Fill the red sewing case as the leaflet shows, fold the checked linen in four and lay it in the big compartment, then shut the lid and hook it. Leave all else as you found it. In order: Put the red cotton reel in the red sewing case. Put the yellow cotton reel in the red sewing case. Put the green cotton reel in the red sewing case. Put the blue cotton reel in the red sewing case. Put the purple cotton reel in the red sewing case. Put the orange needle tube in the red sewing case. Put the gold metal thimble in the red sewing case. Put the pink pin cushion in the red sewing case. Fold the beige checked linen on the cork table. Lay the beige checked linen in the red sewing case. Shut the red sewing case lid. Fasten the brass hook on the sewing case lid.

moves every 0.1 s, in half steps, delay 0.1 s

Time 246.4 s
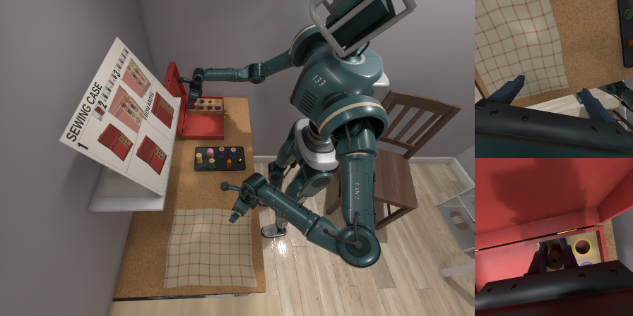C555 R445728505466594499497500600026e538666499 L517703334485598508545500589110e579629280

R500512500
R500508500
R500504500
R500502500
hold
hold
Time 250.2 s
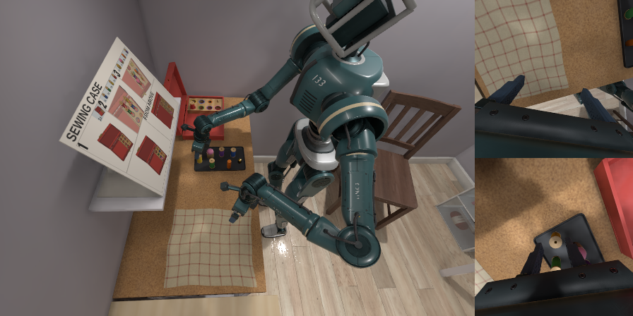C555 R468720410483598504521500598043e538671452 L517703334484598508545500589110e579629280

R497518506
R498528504
R500534500
R501530499
R500522500
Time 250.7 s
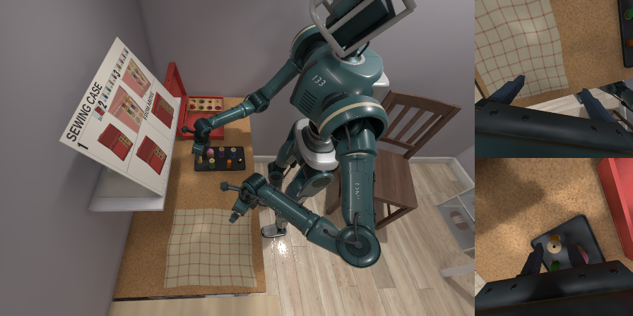C555 R468726410483598504521500598043e539672452 L517703334485598508545500589110e579629280

R500512500
hold
hold
R500500500500500500460
R500500500500500500460
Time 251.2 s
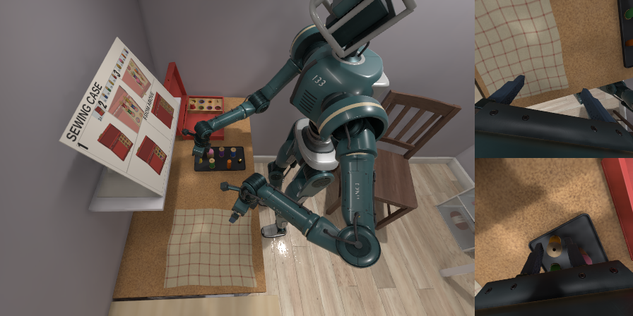C555 R468729410483598504521500598043e539672451 L517703334485598508545500589110e579629280

R500500500500500500463
hold
hold
hold
R500482500
R499460501
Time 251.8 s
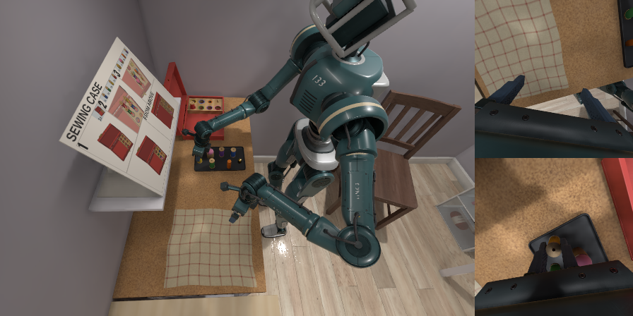C555 R468729410483598504521500598026e539672451 L517703334485598508545500589110e579629280

R499432501
R498412507
R493422537
R486448570
R484478594
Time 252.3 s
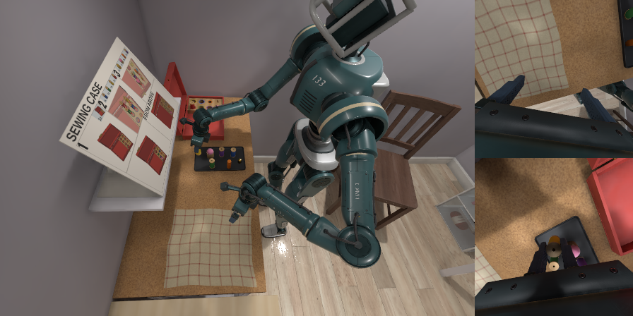C555 R467711413482598503521500598026e537671454 L517703334484598508545500589110e579629280

R483494604500502497500
R482502610
R482502610
R481502608e502498569
R481502608
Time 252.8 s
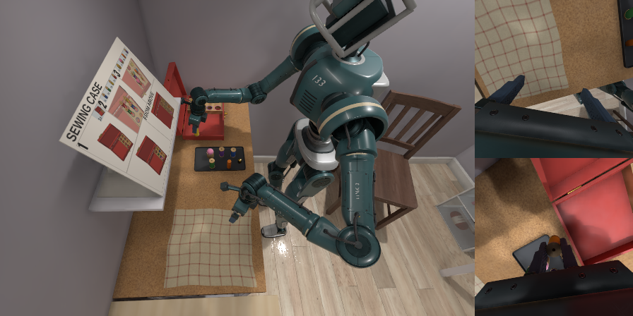C555 R462708441484599503522500598026e537673470 L517703334485598508545500589110e579629280

R481502608
R482502607
R481502608500502500500
R481500608
R481500608
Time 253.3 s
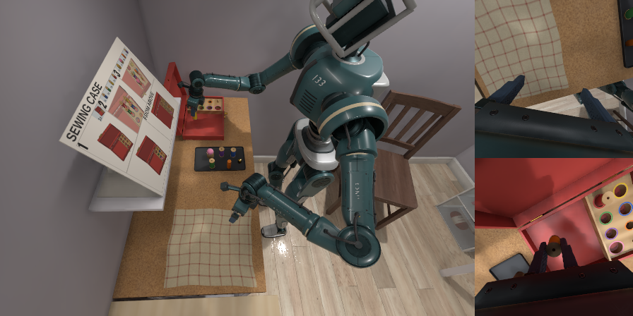C555 R457709471484599503522500598026e538671487 L517703334484598508545500589110e579629280

R482502610
R481502608
R481500608
R482500607503502500500
R484504603
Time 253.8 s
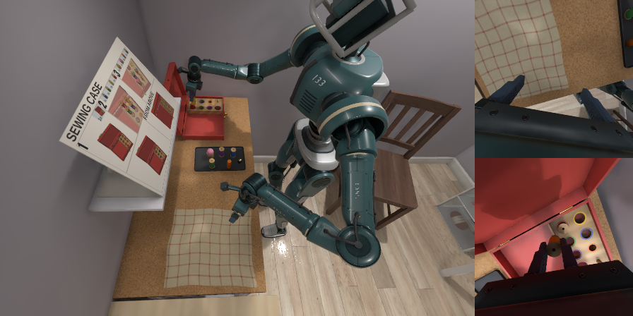C555 R452709501484599503523501597026e536664498 L517703334484598508545500589110e579629280

R488524577
R491544549
R496548523
R500540506
R500524500500500500500
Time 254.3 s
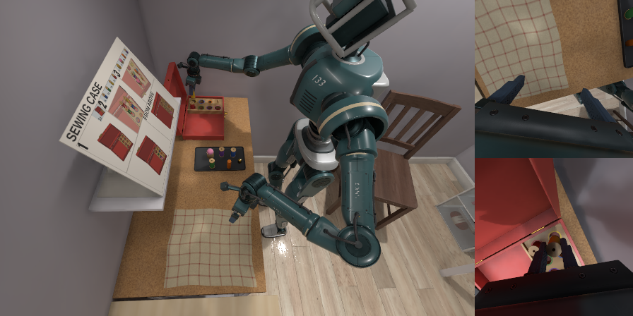C555 R449717519484599504523500597026e531658501 L517703334485598508545500589110e579629280

R499510499
hold
hold
hold
R501502499
R501508499
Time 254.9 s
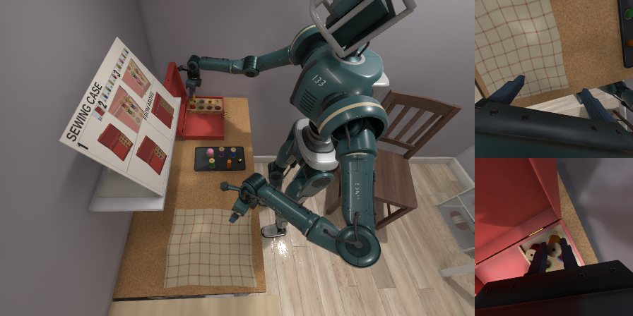C555 R449720519484599504523500597026e531658500 L517703334485598508545500589110e579629280

R500510497
R499510499
R500510500
R500512500
R500512500
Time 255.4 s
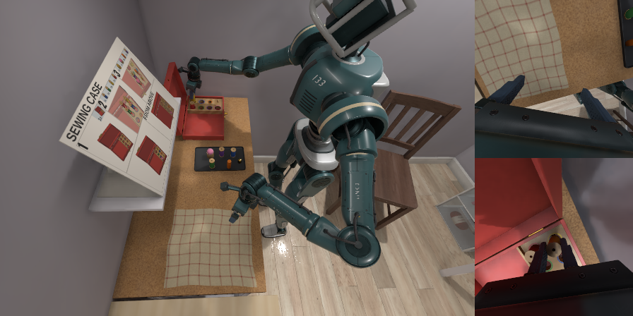C555 R449722518484599504523500597026e530658499 L517703334485598508545500589110e579629280

R500510500
R500510500
R499512499
R500512500
R500512500
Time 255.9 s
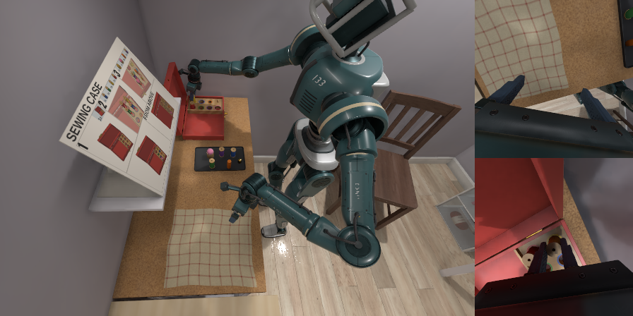C555 R449725518484599504524500597026e529657498 L517703334485598508545500589110e579629280

R500510500
R499510499
R500506500
R500500500
hold
